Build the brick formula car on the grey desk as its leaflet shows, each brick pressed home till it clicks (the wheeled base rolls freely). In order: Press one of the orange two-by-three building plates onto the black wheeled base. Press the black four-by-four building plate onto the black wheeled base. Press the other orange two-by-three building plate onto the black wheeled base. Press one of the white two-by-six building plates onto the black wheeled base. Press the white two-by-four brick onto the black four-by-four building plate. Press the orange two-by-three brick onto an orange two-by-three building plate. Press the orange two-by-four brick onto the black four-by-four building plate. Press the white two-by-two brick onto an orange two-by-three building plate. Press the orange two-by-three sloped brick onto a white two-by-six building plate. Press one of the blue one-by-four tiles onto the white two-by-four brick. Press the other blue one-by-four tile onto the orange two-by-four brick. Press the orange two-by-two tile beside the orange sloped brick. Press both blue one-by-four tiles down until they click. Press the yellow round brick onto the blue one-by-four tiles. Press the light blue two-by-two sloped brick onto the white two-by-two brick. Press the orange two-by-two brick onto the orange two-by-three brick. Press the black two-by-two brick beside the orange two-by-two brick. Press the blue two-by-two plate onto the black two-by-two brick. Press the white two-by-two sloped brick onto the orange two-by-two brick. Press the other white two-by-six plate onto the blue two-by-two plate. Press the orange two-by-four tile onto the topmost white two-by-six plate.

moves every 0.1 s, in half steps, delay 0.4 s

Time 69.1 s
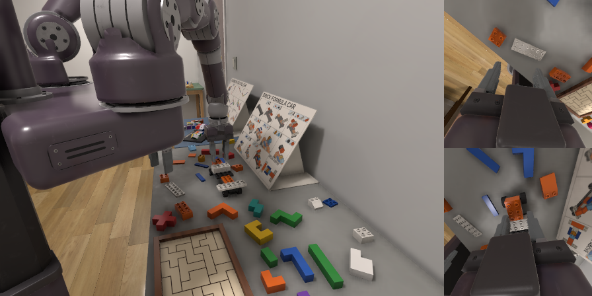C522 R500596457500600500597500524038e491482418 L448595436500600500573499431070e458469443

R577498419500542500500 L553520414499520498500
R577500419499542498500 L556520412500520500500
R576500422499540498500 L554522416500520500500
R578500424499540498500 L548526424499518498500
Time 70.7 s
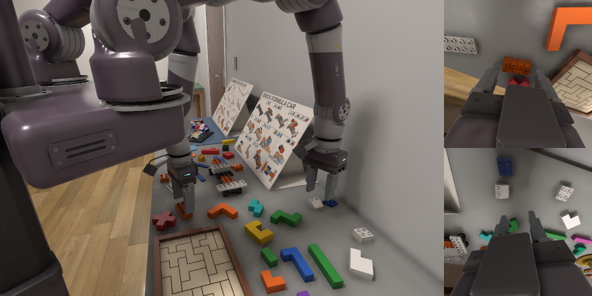C522 R569596390499600500554501416044e540477376 L470608403499600500550500413076e475481403

R537544462499526498500
R515542484498514497500
R505526496
R498510501
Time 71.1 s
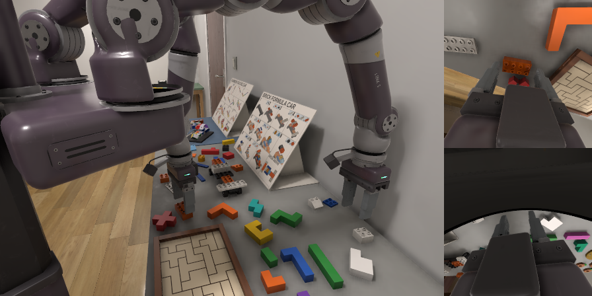C522 R585601375499600501526501404044e547486364 L470608403499600500550500413076e475481403

hold
hold
hold
hold
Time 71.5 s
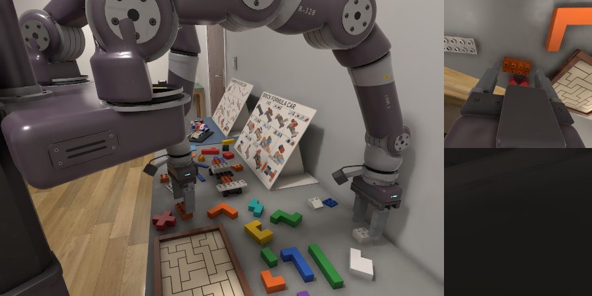C522 R587607373500600500520500402044e548493363 L470608403499600500550500413076e475481403

hold
R496496501 L495500504
hold
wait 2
L496504501
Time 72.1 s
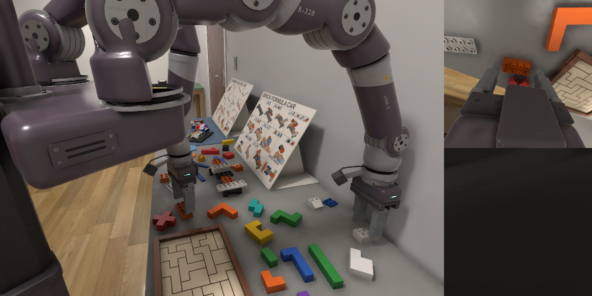C522 R587607373500600500520500402044e548493363 L470608403499600500550500413076e475481403

L494512505
L495520504
L497524500
L497520500
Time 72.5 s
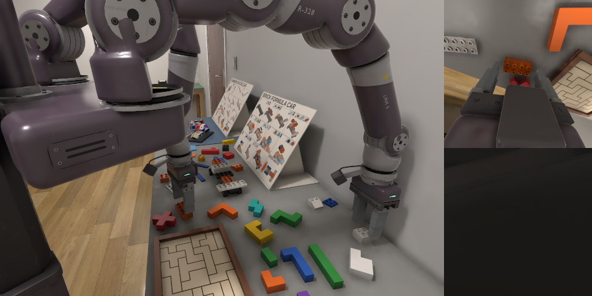C522 R587607373500600500520500402044e548493363 L469608403499600500550500413076e475481403

L497514500
L497508500
L498502501
L498500501
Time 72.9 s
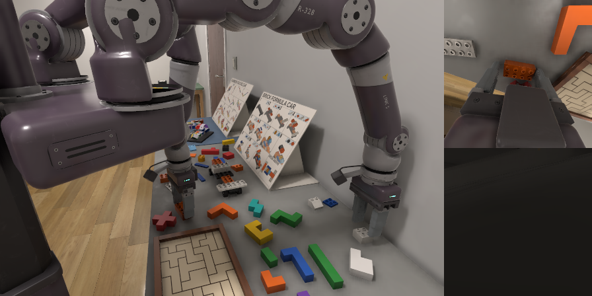C522 R587607373500600500520500402044e548493363 L469613404499600500550500413076e475486404

L497500500499500498460
L497498500500500500460
L497498500500500500460
L499498498502500499490
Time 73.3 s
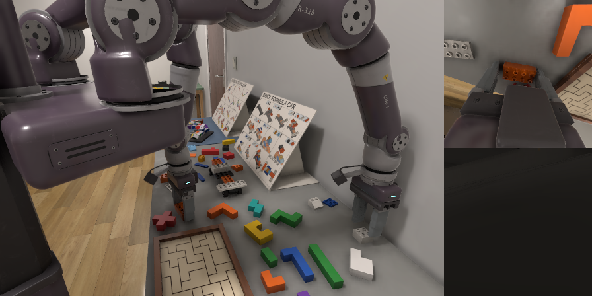C522 R587607373500600500520500402044e548493363 L469614404499600500550500413076e475488404

L497498500502500499490
L497498500500500500490
hold
hold
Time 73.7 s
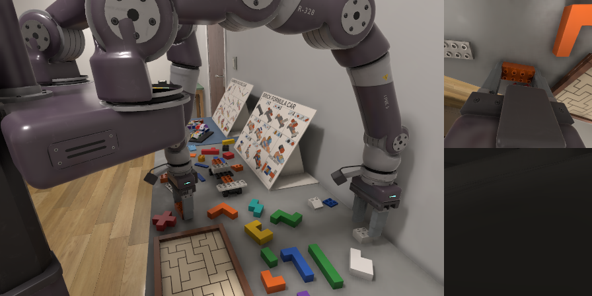C522 R587607373500600500520500402044e548493363 L469614404500600500550500413063e475488404

hold
hold
L497482500
L500464503
L507448512500492500500
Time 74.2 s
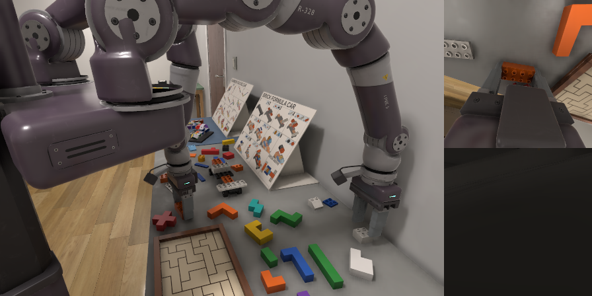C522 R587607373500600500520500402044e548493363 L469614404500600500550500413063e475487404

L517442525500482500500
L531454544500462500500
L542468559500442500500
L547478565500434500500
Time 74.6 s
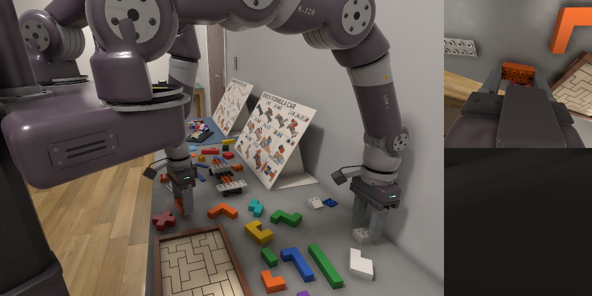C522 R587607373500600500520500402044e548493363 L470607405500600500552500415063e474480405

L550482565500436500500
L550484565500434500500
L546484563500434500500
L547484565502434499500
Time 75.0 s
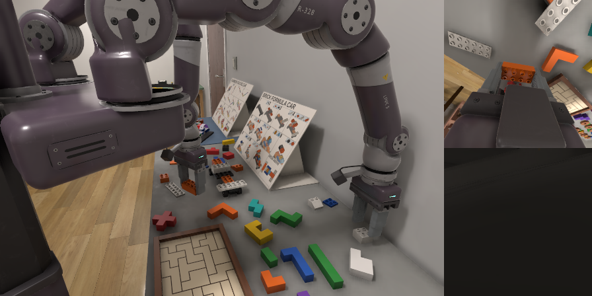C522 R587607373500600500520500402044e548493363 L478600416500600500580500440063e473473416

L547486565502434499500
L547490565502434499500
L544494562502440499500
L530506543502460499500
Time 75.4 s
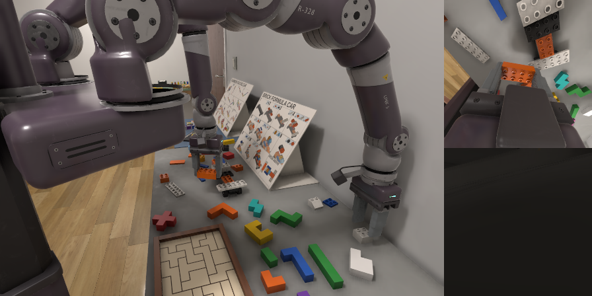C522 R587607373500600500520500402044e548493363 L490596431499600499599500487063e473471427

L514516522502480499500
L503514508
L498506501
L497502500500500500500
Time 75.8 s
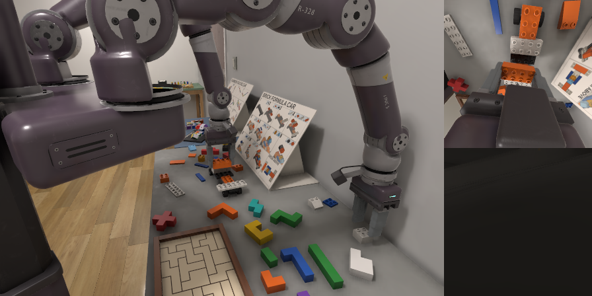C522 R587607373500600500520500402044e548493363 L499596443499600500596501529063e473475434

hold
hold
R497504500 L496502501
R499510498 L496508501500502500500
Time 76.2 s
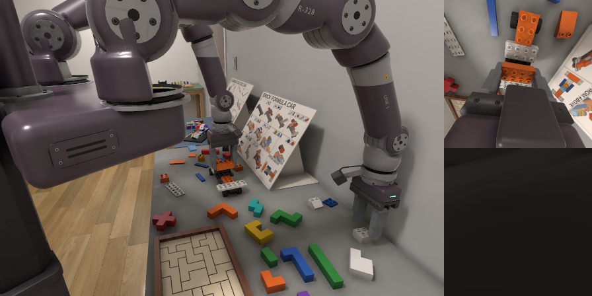C522 R587607373500600500520500402044e548493363 L500598444500600500595500532063e473477434

R499516498 L497512502
R497522500 L497514502
R497520500 L496516501
R497514500 L498512501
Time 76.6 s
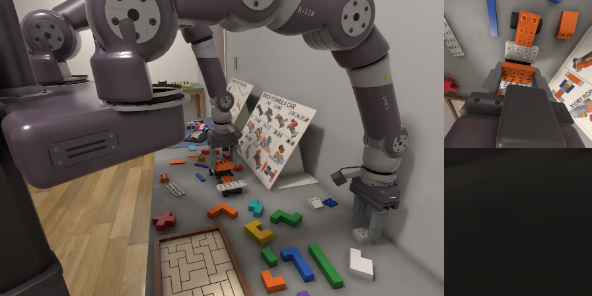C522 R587609373500600500520500402044e548494363 L500599444500600500595500532063e473478435

R497506500 L498508501
hold
R497498500 L497500500
hold
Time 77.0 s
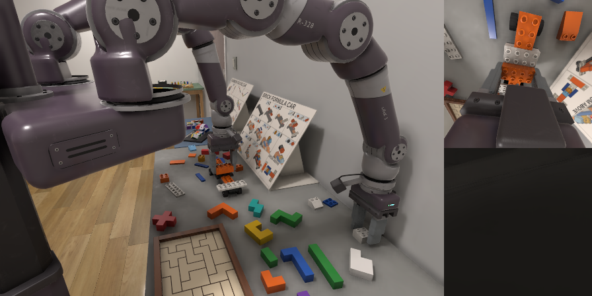C522 R587613373500600500520500402044e548499363 L500603445499600500595501532063e474481435

L497498500
hold
hold
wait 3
R497498500500500500460
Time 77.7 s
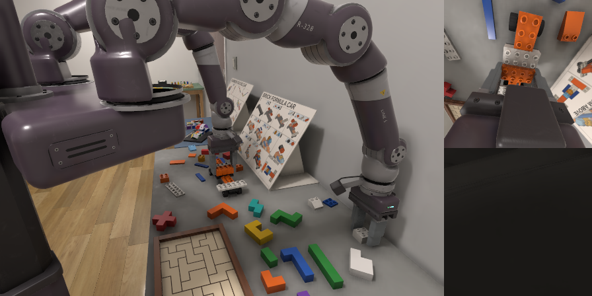C522 R587614372500600500520500402044e548499363 L500604445499600500595500532063e474482435

R497496500500500500460 L497500502
R497496500500500500461 L497502502
hold
L497502500
L496504498
L496508498
L493516498
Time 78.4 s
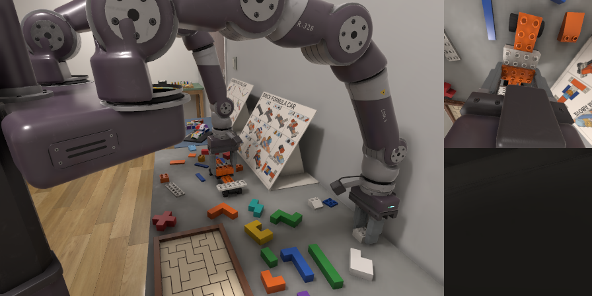C522 R587614372500600500520500402031e548499363 L500604445500600500595500532063e474482435

L492524499
L489530498
L489530498498500501500
hold
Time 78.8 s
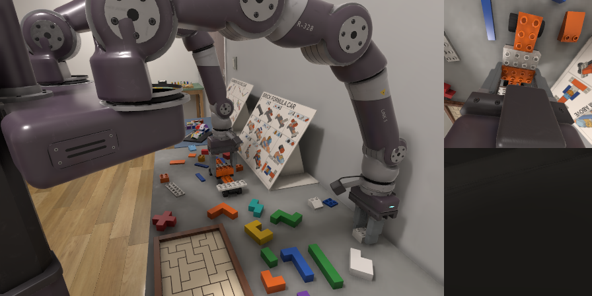C522 R587613372500600500520500402031e548499363 L500604445500600500595500531063e474483435

L493514500
L497502500
L497500500
hold
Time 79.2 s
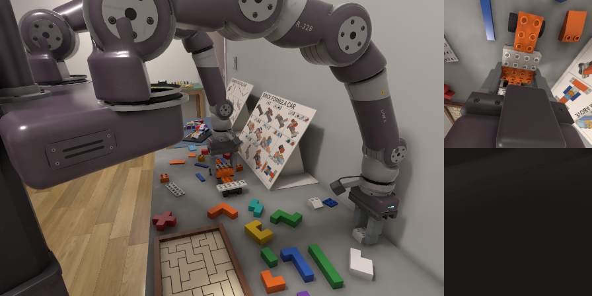C522 R587613372500600500520500402031e548500363 L500605445500600500595500531063e474484436

hold
hold
hold
hold
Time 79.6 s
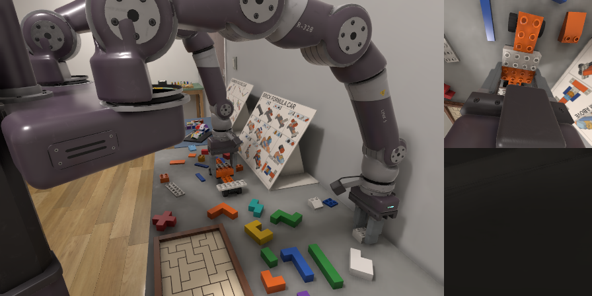C522 R587614373500600500521500402031e548499363 L500605445500600500595500531063e474484436

hold
hold
L496500498
hold
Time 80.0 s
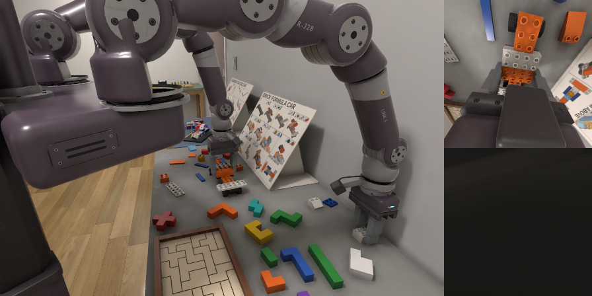C522 R587614372500600500520500402031e548499363 L500605445500600500595500531063e474484436

hold
hold
hold
hold
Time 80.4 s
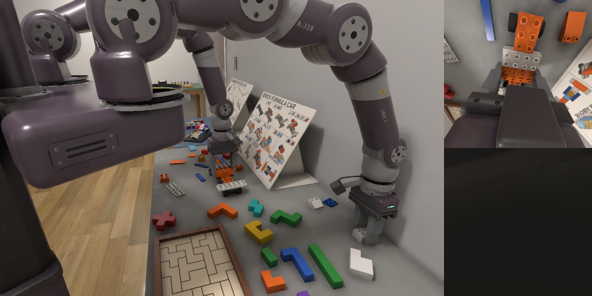C522 R587614372500600500520500402031e548499363 L500605445500600500595500531063e474483436

hold
hold
L497500500500500500510
L497500500500500500508
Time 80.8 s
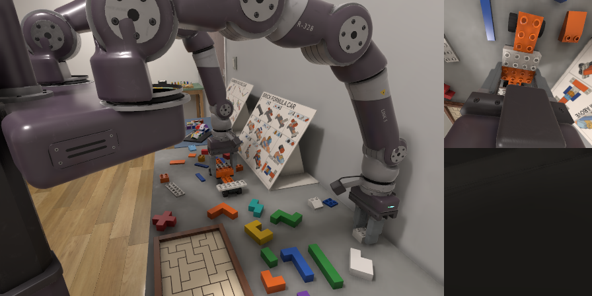C522 R587614372500600500520500402031e548499363 L500605445500600500595500531063e474483436

hold
hold
hold
hold
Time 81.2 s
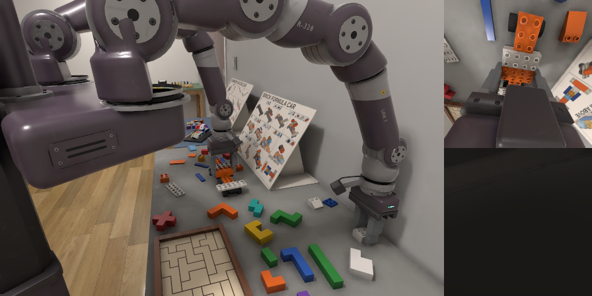C522 R587614372500600500520500402031e548499363 L499605445500600500595500531071e474484435

hold
hold
L498498501
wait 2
R497478500 L497476500
R496456501500502500500 L490456497500502500500
R486442508500512500500 L461454492500508500500
R472434516500526500500 L427462483500518500500
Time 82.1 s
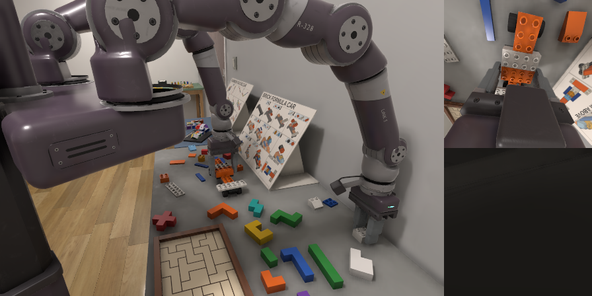C522 R587614372500600500520500402031e548499363 L500605445500600500595500531071e474484436

R461438525500544500500 L404476480500528500500
R455448529500558500500 L393488478500534500500
R458460527501558502500 L392494477498538501500
R469470521501548502500 L399496476498538501500
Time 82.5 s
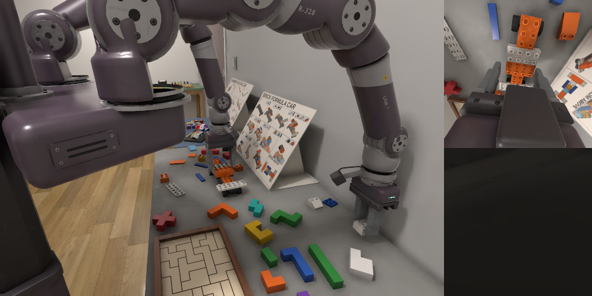C522 R586604374501600500514500401031e547487364 L494597444500600500596500527071e470473435

R483484511500530503500 L420496480498532501500
R492494503 L445496487501526502500
L472498493501516502500
Le518504514
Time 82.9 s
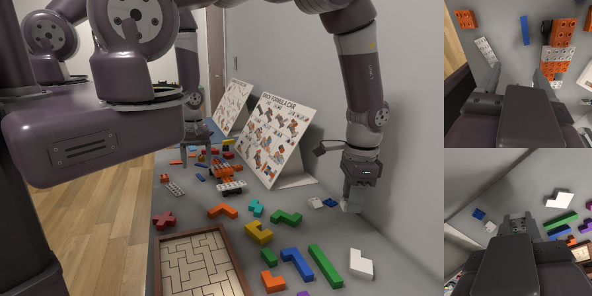C522 R577594379501600500474500403031e543476368 L472595439500600500600500500071e465468437

hold
hold
hold
R497498500 B501507495
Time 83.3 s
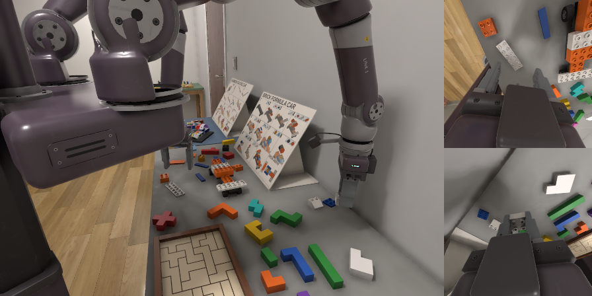C522 R576593380499600500466500406031e543475368 L462594437500600500599500484071e464467438

B503518485
B505530474
B506541466
B508550459
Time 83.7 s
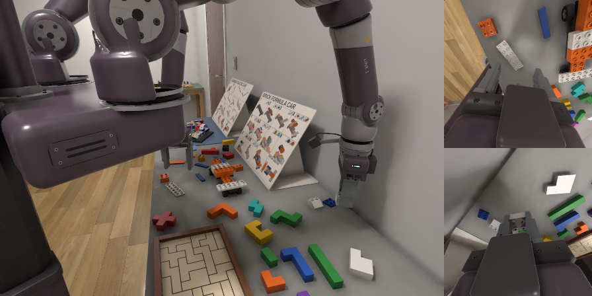C522 R576593380499600500466500406031e542475369 L462594437500600500599500484071e464467439

B510556454
B511560449
B511562447
B511560450
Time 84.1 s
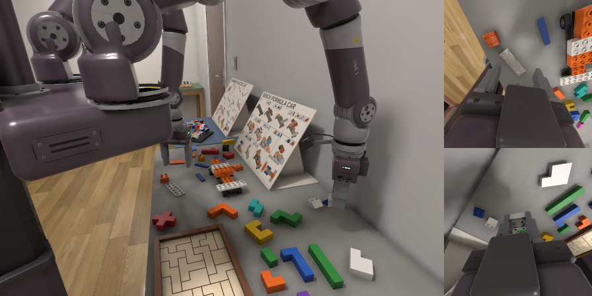C522 R567593379499600500458500409031e532475371 L459594445500600500597500476071e460467449

B510557453
B509550458
B507543464
B505532473
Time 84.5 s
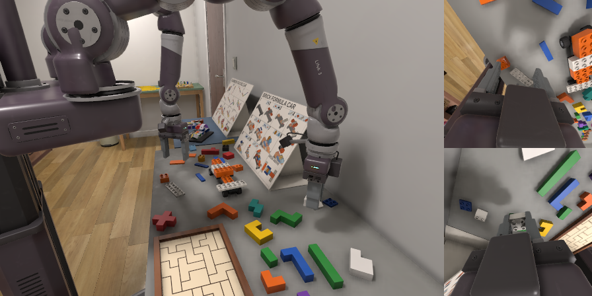C522 R552593380500600500444500417031e516475377 L456594462500600500592500461071e458467465

B503520483
hold
hold
hold
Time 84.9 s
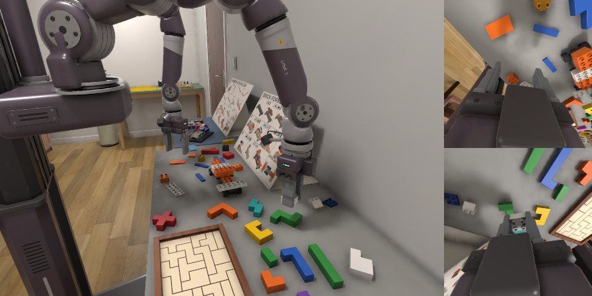C522 R541593382500600500434500424031e505475383 L455594475500600500587500450071e457467476

hold
hold
R496496505499500498500 L496500505
hold
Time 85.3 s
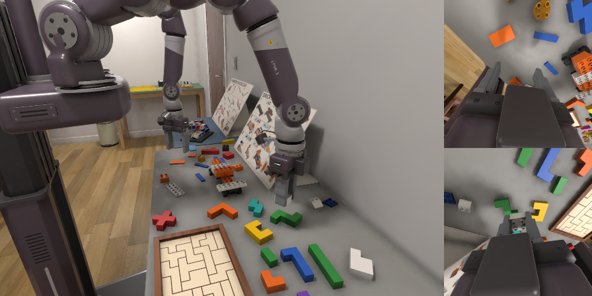C522 R539593382500600500433500426031e504475383 L455594477500600500586500448071e457467477

hold
hold
R486498518500506500500
R473496541500514500500
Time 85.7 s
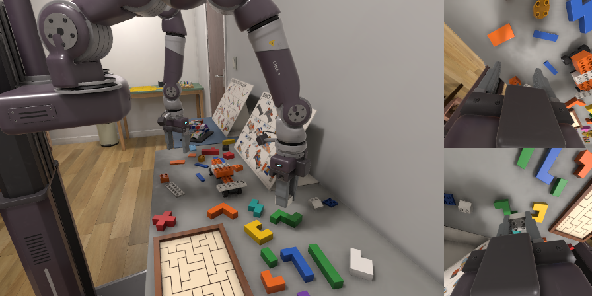C522 R539593382500600500433500426031e504475383 L455594477500600500586500448071e457467477

R458496564500518500500
R444498582500520500500
R439498589500522500500
R439496592500522500500
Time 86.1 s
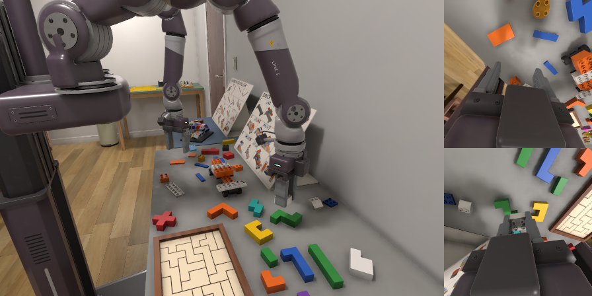C522 R538593384500600500431500428031e504474386 L455594476500600500586500448071e457467477

R437496593500522500500
R437498593501522502500
R437498593503522500500
R439498594503522500500
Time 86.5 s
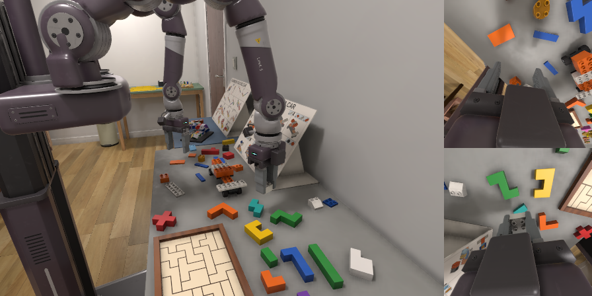C522 R526593402500600499420500440031e500470401 L455594477500600500586500448071e457467477

R439502592500522500500
R444508585500522500500
R460518560501514502500
R477524533501506502500
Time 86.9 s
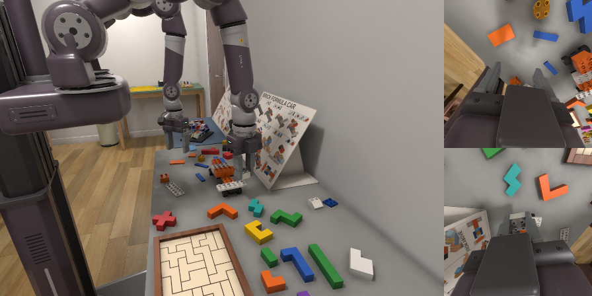C522 R513593423500600500411500454031e493468417 L455594477500600500586500448071e457467477

R490518513
R497508502502502499500
hold
hold
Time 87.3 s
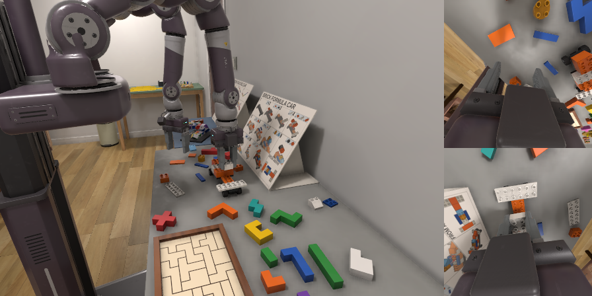C522 R503596438500600499406500466031e488472429 L455594477500600500586500448071e457467477

hold
R501498494
R503498488500502500500
R505500484
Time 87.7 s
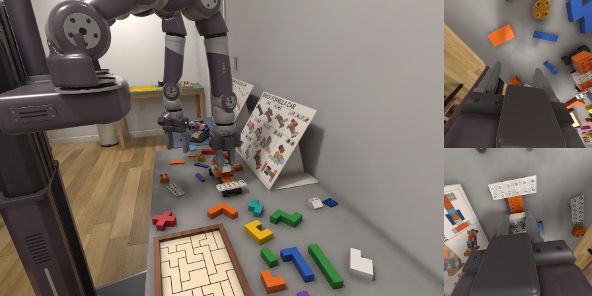C522 R502598439500600500406500467031e488473429 L455594477500600500586500448071e457467477

R505502486500502500500
R501510492
R499520498
R498520501
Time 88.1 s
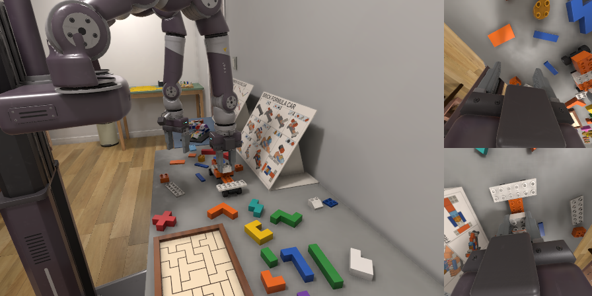C522 R503598437500600500405500468031e489473427 L455594477500600500586500448071e457467477

R497514502500500500500
R496508501
R497502500
hold
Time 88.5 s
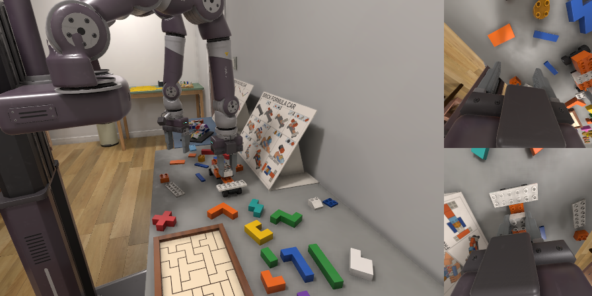C522 R504601437500600500405500469031e490476427 L455594477500600500586500448071e457467477

R500498500
hold
hold
hold
hold
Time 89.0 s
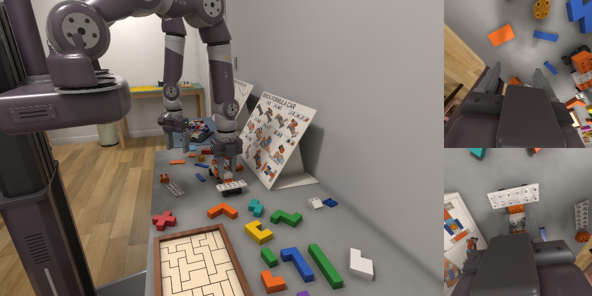C522 R504603437500600500405500469031e490478428 L455594477500600500586500448071e457467477

hold
R499500498
hold
hold
hold
R497498500
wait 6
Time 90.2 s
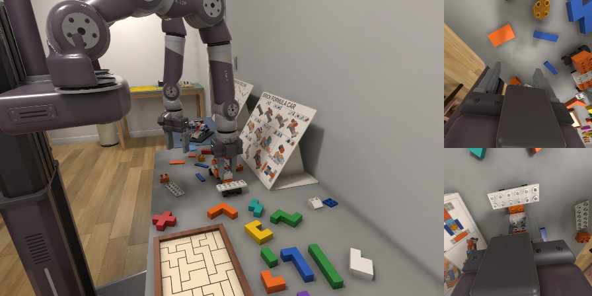C522 R503603437500600500405500469031e490478428 L455594477500600500586500448071e457467477

hold
R498500501500498500500
hold
R497500500
R497502500
R499504498
R498508497
R495516496
R493524498
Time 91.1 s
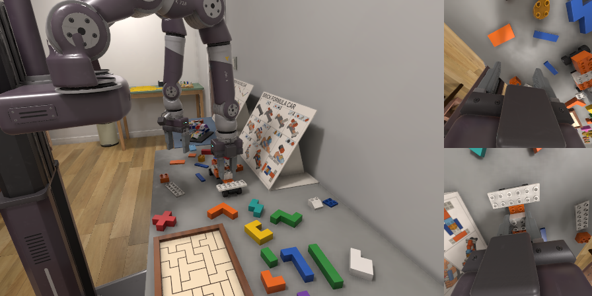C522 R503603437500600500405500468031e490478428 L455594477500600500586500448071e457467477

R492526496
R492526493
R494524492
R495514494
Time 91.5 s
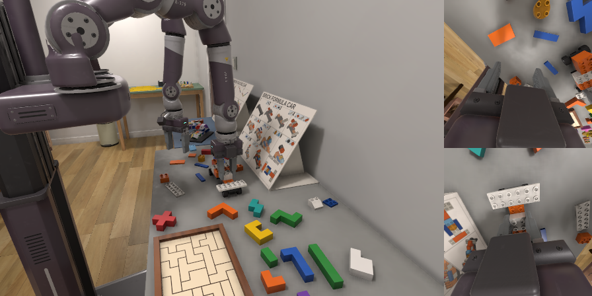C522 R503604437500600501405500468031e490479428 L455594477500600500586500448071e457467477

R498502497
R499500498
hold
hold
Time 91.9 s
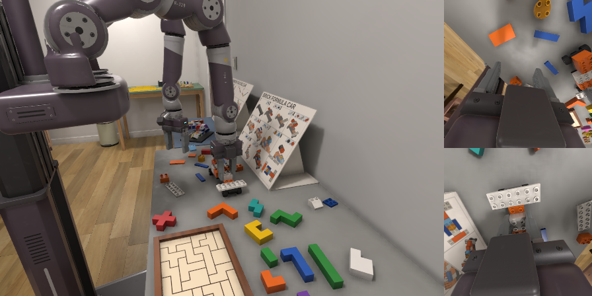C522 R503604437500600501405501468031e490479428 L455594477500600500586500448071e457467477

hold
hold
hold
R499500498500500500510
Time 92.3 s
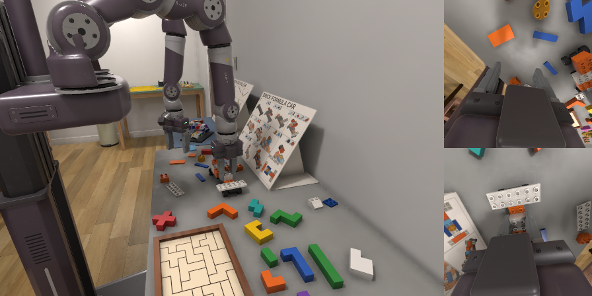C522 R504604437500600500405500468031e490479428 L455594477500600500586500448071e457467477

R499500498500500500508
hold
hold
hold
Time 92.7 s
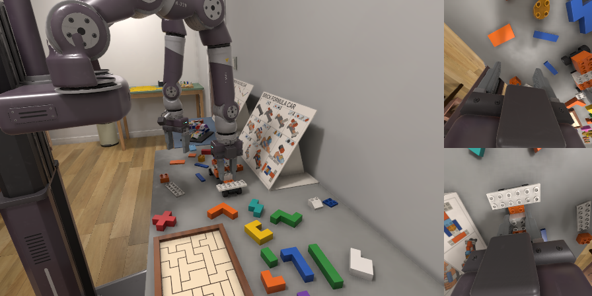C522 R503604437500600500405500468031e490479428 L455594477500600500586500448071e457467477

R497498500
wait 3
R500480500
R500460503
R502438513500498500500
R506428528498496501500
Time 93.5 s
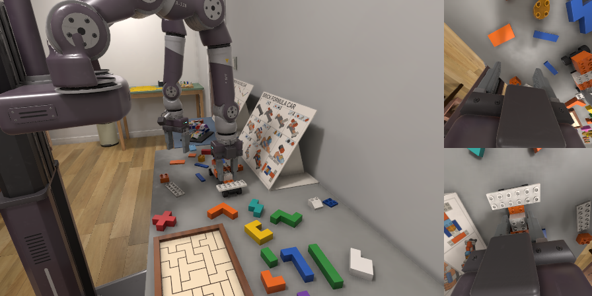C522 R503604437500600500405500468039e490479428 L455594477500600500586500448071e457467477

R515440556498494501500
R523464580500492500506
R527484592500492500500
R527500592500492500500
